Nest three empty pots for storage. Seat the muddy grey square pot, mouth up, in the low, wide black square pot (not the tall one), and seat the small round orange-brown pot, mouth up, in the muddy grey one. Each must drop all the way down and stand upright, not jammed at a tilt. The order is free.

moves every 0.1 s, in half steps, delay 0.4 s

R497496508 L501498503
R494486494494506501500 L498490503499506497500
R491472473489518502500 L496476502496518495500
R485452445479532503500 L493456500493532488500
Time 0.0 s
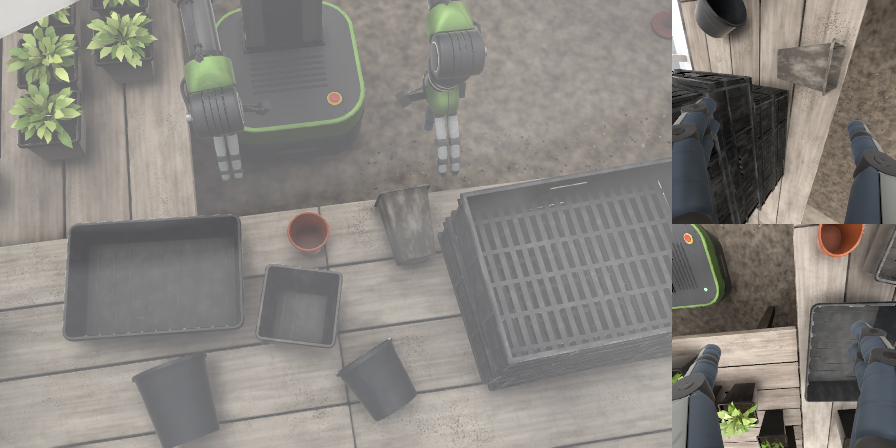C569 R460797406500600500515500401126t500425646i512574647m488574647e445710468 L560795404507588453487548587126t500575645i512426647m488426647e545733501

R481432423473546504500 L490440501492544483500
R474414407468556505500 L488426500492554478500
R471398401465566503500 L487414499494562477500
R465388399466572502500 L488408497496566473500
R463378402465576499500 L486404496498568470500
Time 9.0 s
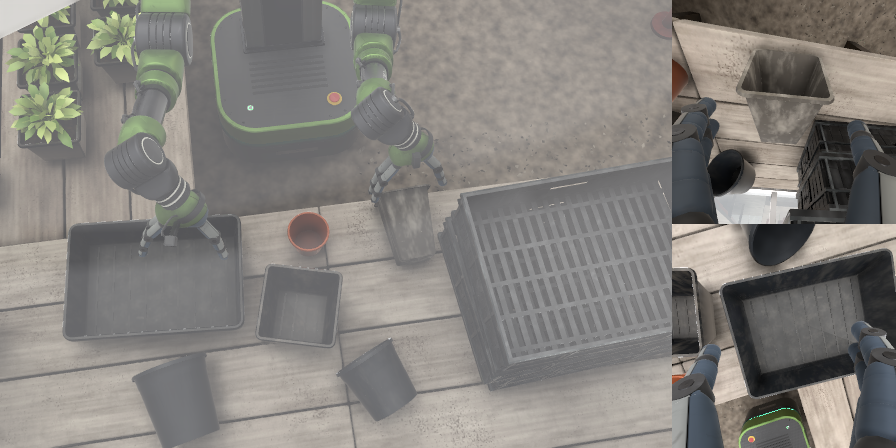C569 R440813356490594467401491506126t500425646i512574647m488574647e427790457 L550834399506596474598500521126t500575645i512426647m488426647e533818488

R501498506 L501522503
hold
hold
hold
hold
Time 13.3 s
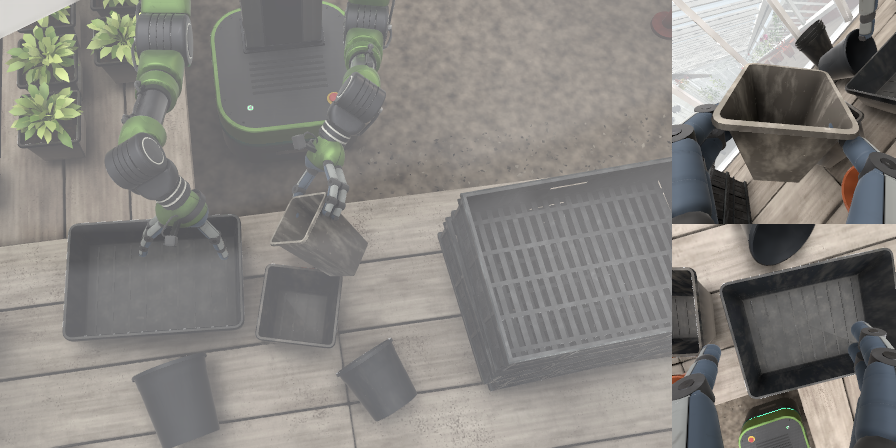C569 R440814357490594467401491506126t500425646i512574647m488574647e427790457 L500808373482513402432570522091t500555646i512446647m488448647e529830499

L502494427521484556500
L508496432513490535500
L510498444
L508498465501498506500
hold
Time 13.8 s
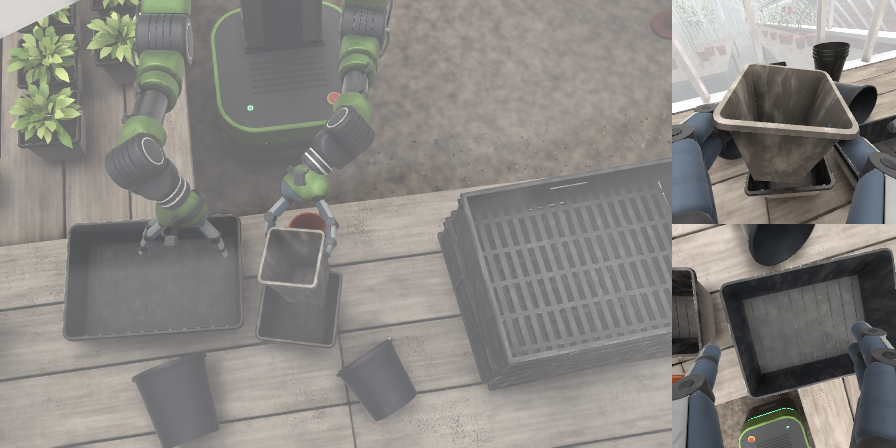C569 R440814356490594467401491506126t500425646i512574647m488574647e427790457 L494806355489524404402516515091t500555646i512446647m488448647e527817488

hold
hold
hold
hold
hold
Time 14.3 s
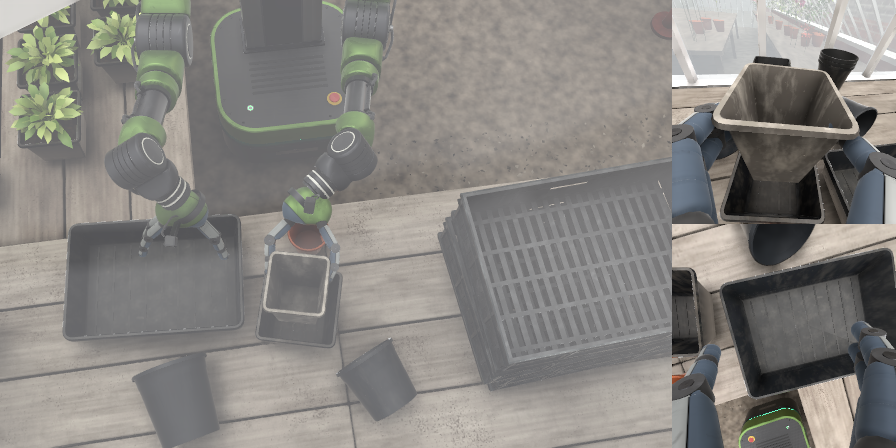C569 R440814356490594467401491506126t500425646i512574647m488574647e427790457 L495806344489528405401500511091t500555646i512446647m488448647e527806481

L502514508
L504532512499502502500
L505560515
L506580516
L504598512499502502500
L503606509
L501602506
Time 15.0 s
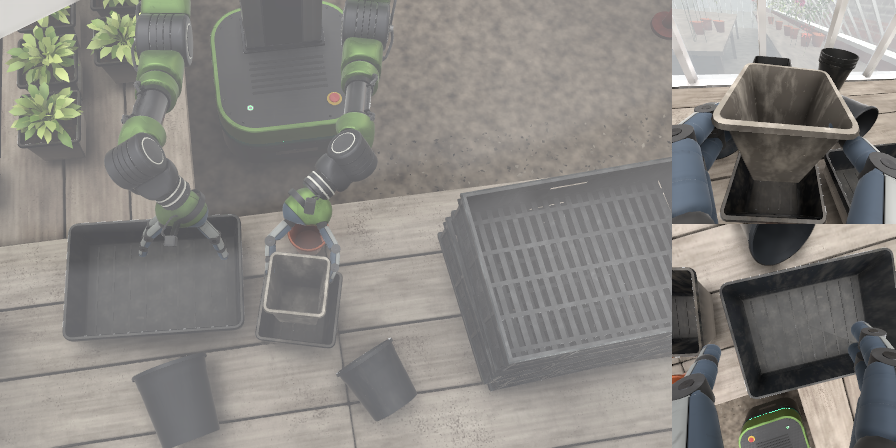C569 R440814357490594467401491506126t500425646i512574647m488574647e427790457 L495808345489528405401500511091t500555646i512446647m488448647e527807481

L501588506
L501570506
L501550506
L502530504
hold
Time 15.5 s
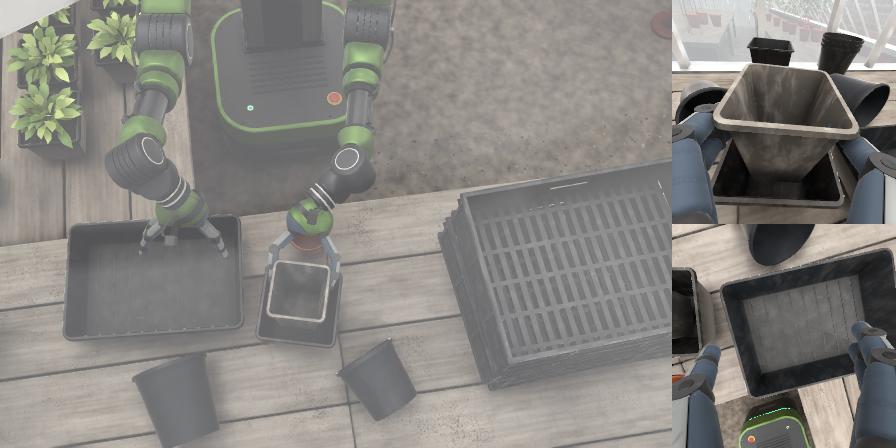C569 R440814357490594467401491506126t500425646i512574647m488574647e427790457 L496826346488527405401499513091t500555646i512446647m488448647e528812484

hold
hold
hold
Rt500508500i500492500m500492500 Lt500496500i500503500m500502500
Rt500512500i500488500m500488500 Lt500501500i500500501m500500501
